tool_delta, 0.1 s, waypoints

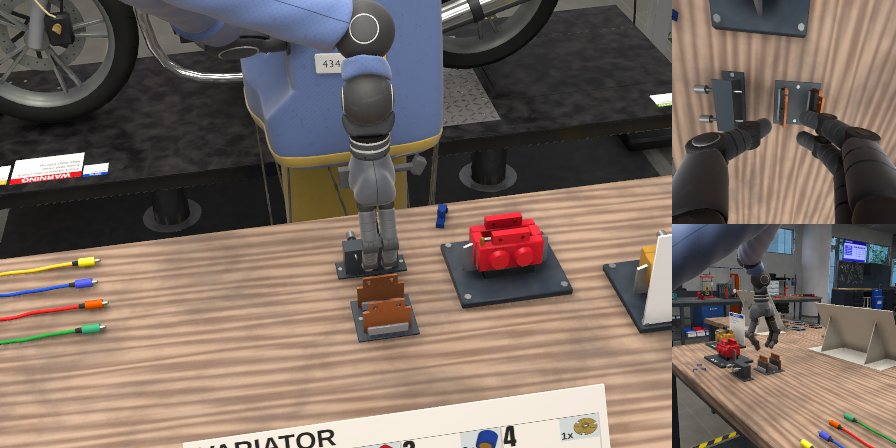R 8 914 1173, 0 100 -6, 14 -6 -99, 34, tips 0 -28 175, 15 28 177, -15 28 177. Camera 1034, -3 59 81, 100 6 0

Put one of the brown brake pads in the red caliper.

R506503514500500499505t500496501i500502501m500502501
